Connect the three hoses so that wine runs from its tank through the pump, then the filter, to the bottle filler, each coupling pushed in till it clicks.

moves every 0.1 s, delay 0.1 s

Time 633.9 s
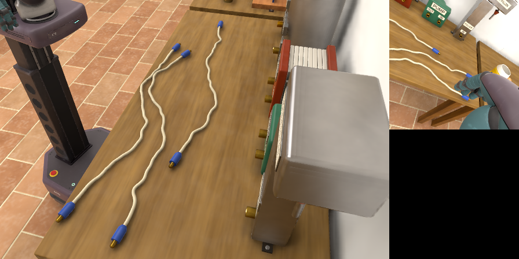C545 R362604456500600500587500451096t515488623i521606624m504606625r487607622l472604602e340531551

hold
B503501502
B512502507
B525504513
B537507519
R505501498 B547509525
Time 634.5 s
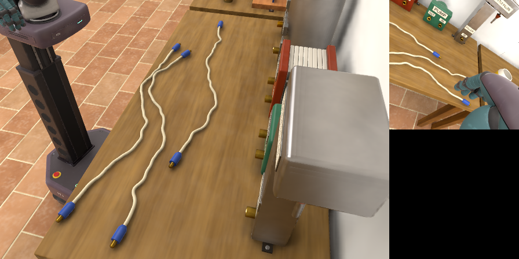C545 R373604454500600500589500454096t515488623i521606624m504606625r487607622l472604602e349531548

B555511530
B560512533
B563513534
B564513535
B562512534
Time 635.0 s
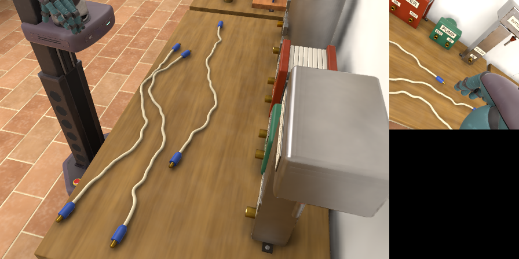C545 R417604450500600500594500465096t515488623i521606624m504606625r487607622l472604602e381531541

B558511532
B551510528
B543508523
B533506518
B521504512
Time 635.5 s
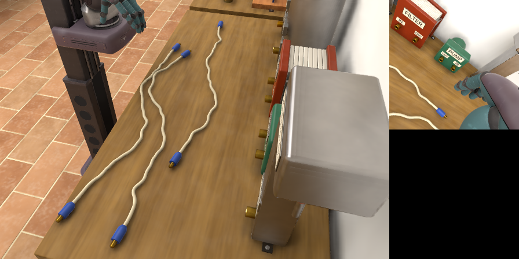C545 R451604451500600500597500474096t515488623i521606624m504606625r487607622l472604602e403531539

B509502505
hold
hold
hold
hold
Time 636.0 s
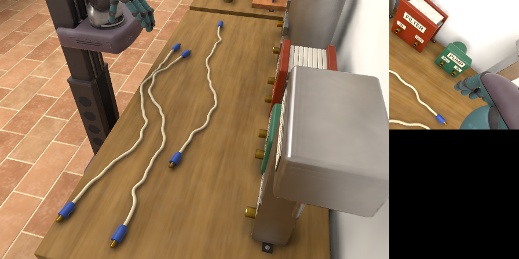C545 R454603452500600500597500475096t515488623i521606624m504606625r487607622l472604602e409531538

hold
hold
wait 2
Rr500499500
Ri501500500m501500500r500482501l500495503
Ri502500500r501452490l503467506
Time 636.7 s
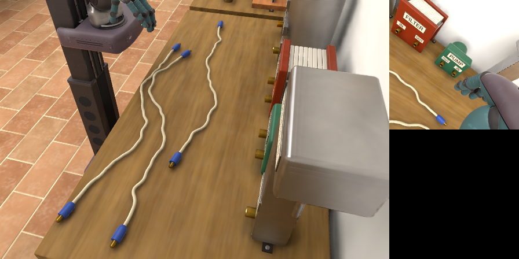C545 R455604452500600500597500475096t515488623i521606624m504606625r487606622l472604602e409531538

Ri502500500m502500500r502438461l507440489
Rr502457449l507443460
Rr501483462l502471455
Rr501498481
Rl500501489
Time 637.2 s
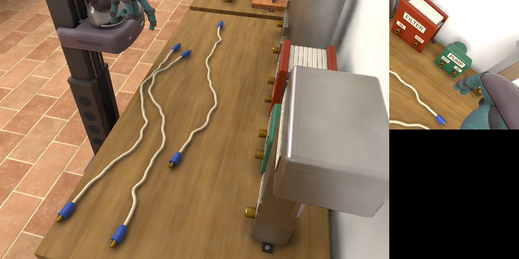C545 R455604452500600500597500475096t515488623i523606624m506606625r489541572l478538567e409531538

R500500500t500504501i500494501m500495500r500500495l501500495
R504502503t500512501i500485501m500488500l501500497
R510505507i501486501m500488500r500500499
R521511514501500500500t500513500i501489500m500488500
R530516520501500499500t500512500i500489500m500488500
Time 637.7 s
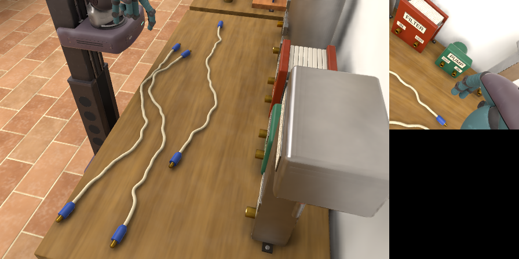C545 R457605453500600500597500475078t515499624i524591626m506595625r490540566l479539560e408531539

R540521526502500499500t500513500i500489500m500488500
R547524530502500498500t500513500i500490500m500488500
R551526533502500498500t500505500i500499500m500498500
R552526534502500498500t501516498i499493499m500493498r500500498l500500498
R551526537502500499500t500501500i500498500m500498500r500500499l501500500
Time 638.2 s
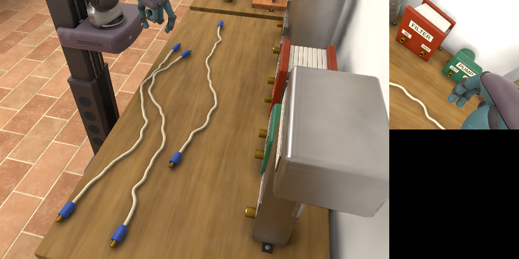C545 R475614465502600503597499475049t515515624i524579626m506580625r490540566l479539560e407531538

R549526539502500498500t501513498i499490499m500491499r500500498l500500499
R546525542502500498500t499496501i500501500m500499501r500500501l500500501
R543525545503500498500
R540523549t499493501
R537522552502500498500
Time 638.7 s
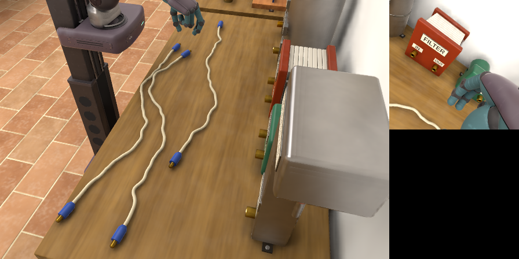C545 R493624480503600506597498475039t515521624i523575625m506575625r490540566l478539559e410531536

R533521555502500498500
R530519558503500498500
R526517560
R523516561502500498500
R520515563502500498500
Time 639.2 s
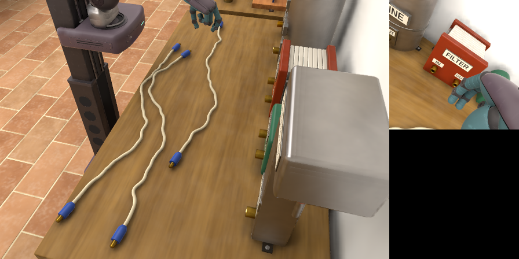C545 R508633503505599509597498475043t515518624i523576625m506576625r490540566l478539559e414530534

R518515563502500498500
R517513560503500498500
R515512555
R514511551
R513509548502500499500
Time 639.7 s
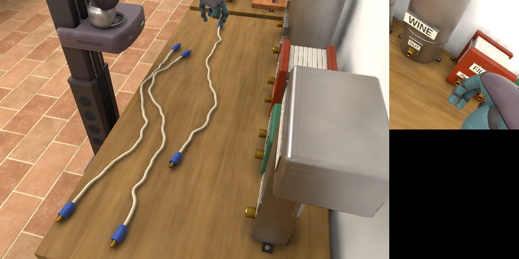C545 R516640531507599512597496475043t515517624i523576625m506576625r490540566l478539559e421531535

R512508544502500498500
R509507536
R506505526
R503503514
hold
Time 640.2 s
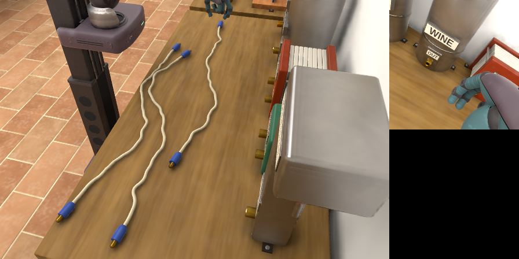C545 R521643546508599513597495475043t515517624i523576625m506576625r490540566l478539559e426531541

R499500501
hold
hold
R499500500
R499501505501500500500
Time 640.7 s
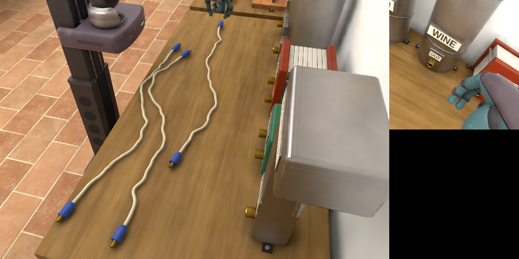C545 R521643548508599514597495475043t515517624i523576625m506576625r490540566l478539559e427532543

R500504512
R501509525502500499500
R502515537
R503519549502500498500
R503522557502500498500
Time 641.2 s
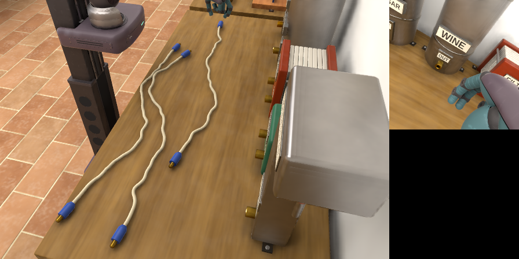C545 R522647557509598515597495475043t515517624i523576625m506576625r490540566l478539559e429533550

R503523561503500498500
R503524562503500498500
R504524562503500498500
R503525562503500498500
R503525562503500498500
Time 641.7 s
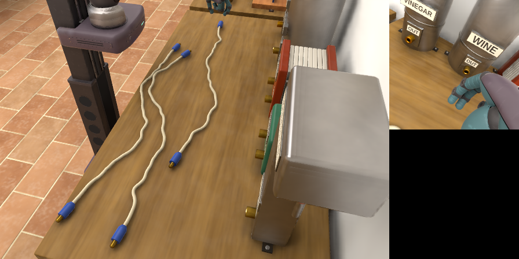C545 R524657583511598519597494475043t515517624i523576625m506576625r490540566l478539559e431542575

R503525562503500498500
R503525562504500498500
R503525562
R503526561503500499500
R503527560503500498500
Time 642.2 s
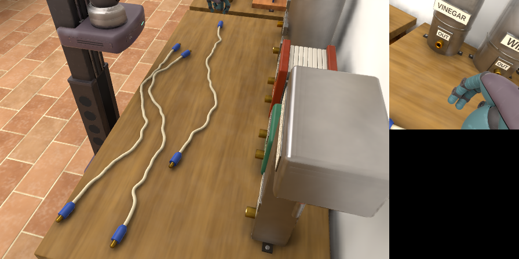C545 R526669612514596523596493474043t515517624i523576625m506576625r490540566l478539559e429560598

R503531554503500498500
R503534549503500498500
R502538539503500499500
R501539530503500499500
R500533520
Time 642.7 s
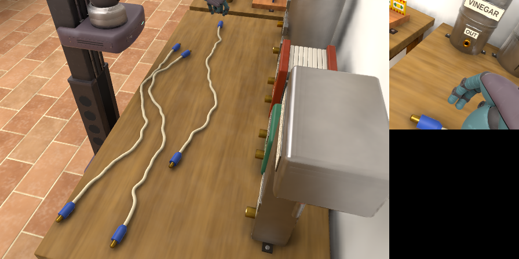C545 R527683632515595527596492474043t515517624i523576625m506576625r490540566l478539559e428578611

R500525512502500499500
R500514506
hold
hold
hold
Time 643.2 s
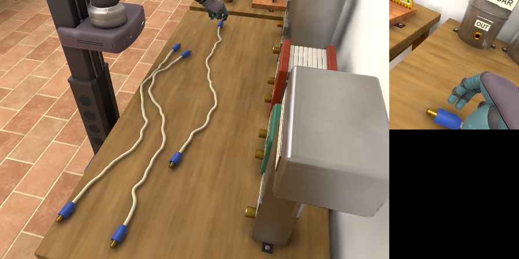C545 R527690636516595528596491474043t515517624i523576625m506576625r490540566l478539559e428585614

hold
hold
hold
R499498498
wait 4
R502503498500499500500t500504500i500499500m500499500
R506508497500498499500t501510499i500496500m500496499r500500498l501500499
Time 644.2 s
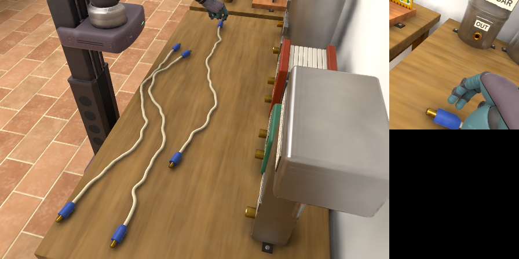C545 R527690635516595528596491474042t515518624i523576625m506576625r490540566l478539559e428585614

R508515496500497499500t500505500m500495500r500501500l501500500
R508519497500497499500t500503500i500496500m500495500r500500501
R505519497500498500500t500499500i501500500m501500500r500500501l500500501
R502517498t500508499i500497500m500497499r500500499l500500499
R500510499500499500500t500501500m500499500r500500499l500499500
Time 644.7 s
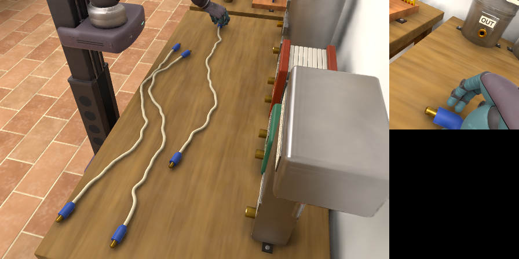C545 R530697634516595529597491477031t515525624i524572625m506571625r490540566l479539559e432590615

R499505499t500506499i500497500m500496500l500500499
Rt500497500i500501500m500501500r500500501l500500501
Rt500502500i500496500m500496500
Rt500501501
hold
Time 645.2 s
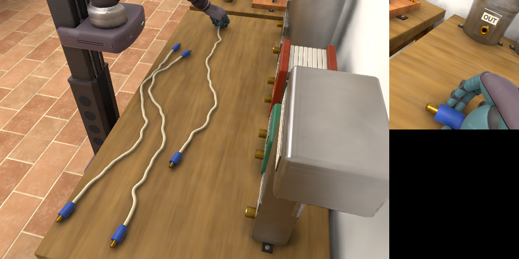C545 R530699634516594529597491478023t515528624i523567625m506566625r490540566l479539560e432591616

Rt500498500i500496500m500496500
Rt500505498i500498499m500498499r500500499l500500499
Rt501517495i499494498m500494498r500500497l500500498
Rt503527491i499490497m499491496l501500497
Rt503527490i498488496m499489495r500500497
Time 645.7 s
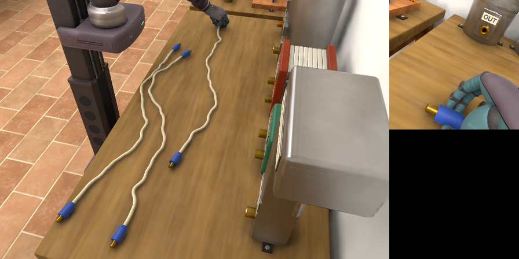C545 R530699634516595529597491478019t515531624i524565625m506565625r490540564l479539558e432591616

Ri498486496m499487495r500500497l501501497
Rr500500497
Rr500500497l500500498
Rr500500497l500500498
hold
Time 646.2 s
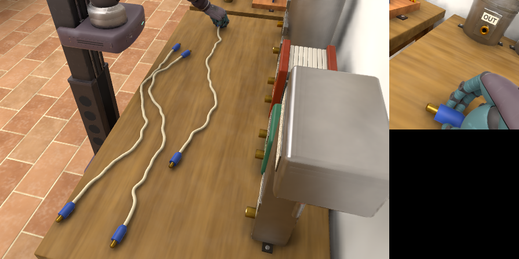C545 R530699634516595529597491478019t515531624i523565625m505565625r490540559l479540554e432591616

Rr500501497l500501498
R499498499
R500494498500502500500
R501488495500504500500t502524491r499501499l500501499
R502478492500507500500
R503468488500510501500
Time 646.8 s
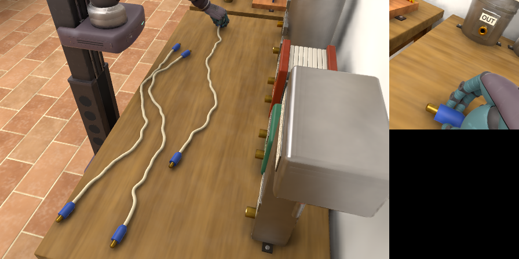C545 R531697634516595528597491476019t515531624i523565625m505565625r490541557l478541552e432591615

R505456484501515501500r500502499
R507447480501518501500
R509444476501521501500
R510446473500522501500
R512460468500523501500
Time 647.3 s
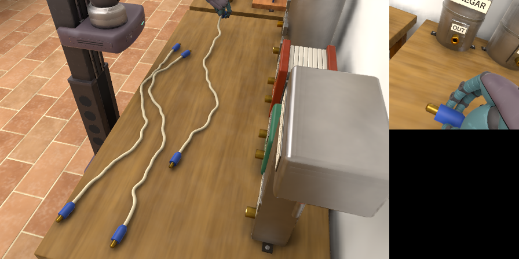C545 R534678626521594525588493453019t515531624i523565625m505565625r490543556l478542551e427578611

R515475462501524501500
R517491456501524501500
R519500453501524501500
R520505452501524500500
R520506452501524500500
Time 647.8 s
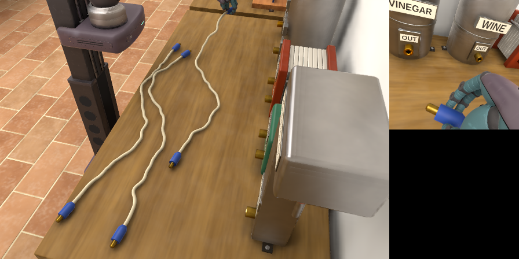C545 R540670611527595518570494428019t515531624i523565625m505565625r490543556l478542551e429579611

R520507451501524500500
R519506451501524501500
R519507451501524501500
R519506452501524501500
R520507452501524500500
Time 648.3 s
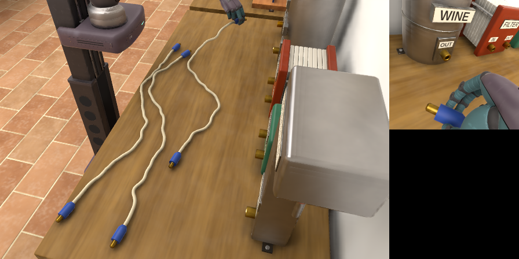C545 R550673589531595509538496407019t515531624i523565625m505565625r490543556l478542551e443587611

R520507452501524500500
R520507451501524500500
R520507452501524501500
R522511456502524500500
R524516462502523500500
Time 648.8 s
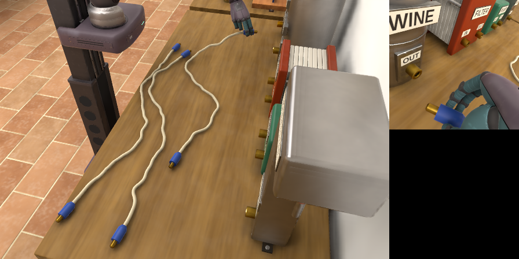C545 R559676569532595499503498400019t515531624i523565625m505565625r490543556l478542551e460595606

R525521472501520500500
R524524481501516500500
R520521489501512500500t501524491m500487494l500500499
R514516494501508500500
R507508497
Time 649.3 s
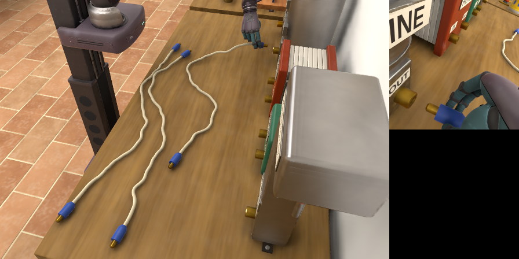C545 R570685559531595493478500403019t515531624i523565625m506565625r490543556l478542551e475607597

hold
R500500499
hold
hold
hold
R502499498500501499500
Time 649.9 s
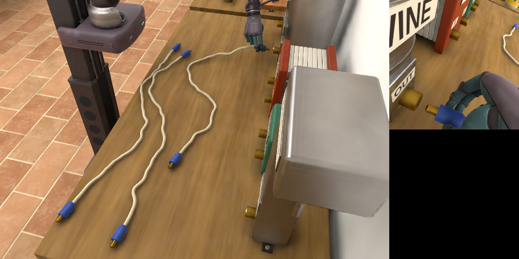C545 R571687559530595492475500403019t514531624i523565625m506565625r490543556l478542551e477608596

R505500496
R507500495
R508500495500500499500
R507499496
R506499497
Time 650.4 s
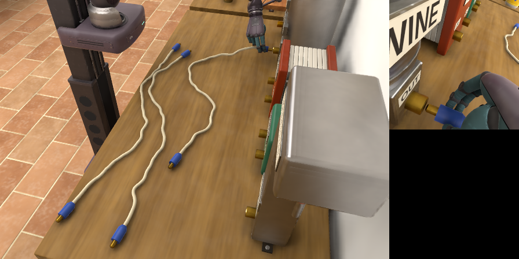C545 R574687558531595492475500403019t514531624i523565625m506565625r490543556l478542551e479610594

R506499498500501500500
R506499498500502500500
R507499498500504500500
R509499499500505499500
R511499500500505499500
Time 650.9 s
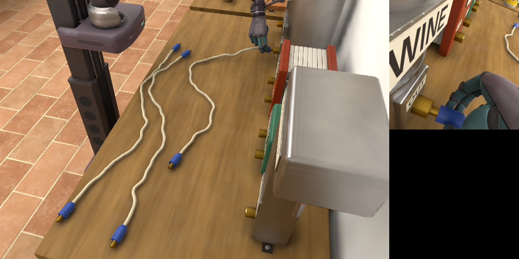C545 R577687557531595490471500404018t513531623i523565625m506565625r490543556l478542551e482612590

R512498500500505499500t505524491m500486494
R511498500500505499500
R513498500500504499500
R515498500500504499500t506525491m500487495
R516498499500503499500
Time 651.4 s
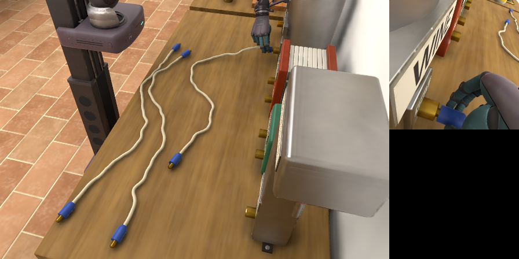C545 R579687557529595487463499407018t512532623i522565625m506566625r490543556l478542551e488617583

R513499498500500499500
R510498498501496498500
R507499498500494498500
R505499498500494498500
R502499498500493498500
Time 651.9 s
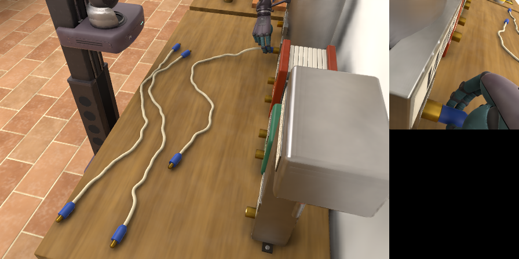C545 R580687557529595488464499407018t510534623i522566625m506568626r490543556l478542551e488617583

R499499498500493499500
R497499498500493499500
R496499498500494499500
hold
Rt504525490i499486496
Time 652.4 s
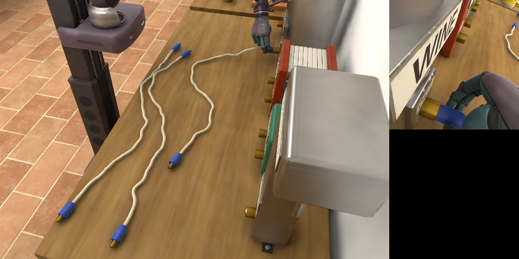C545 R579687557531595490471499404019t514532624i523566625m506566625r490543556l478542551e484614588

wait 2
Rt502519493i499490497m500491496
R499499499t500507498i499497499m500497499
Rt500499500i500501500m500501500
R499498499500501500500t500497500i500503500m500503500
R497494500500502500500t500496500i500505500m500505500
R495488501500504500500t501487500i500512500m500512500r500498503l501499503
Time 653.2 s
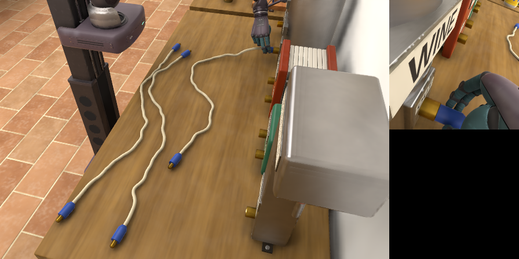C545 R579687557531594490472499404024t514529624i524568625m507568625r490543556l478542551e484613589

R490478502500506500500t501489500i500508500m500508500r500499503l500499503
R485469502500509500500i500504500m500504500r500498507l501498506
R478460498500513500500r500499503l500499503
R471456491500517500500
R465463475500519500500r500500502l500500502
